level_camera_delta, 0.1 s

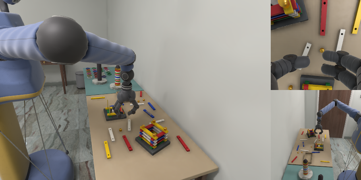R -32 514 793, 0 100 1, -93 0 -37, 23, tips 0 -23 158, 15 22 160, -15 22 160. Base. Camera 644, 2 40 92, 100 -5 0

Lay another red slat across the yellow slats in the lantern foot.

R515501440499499500501t500500500i500499500m500500500 B500500500
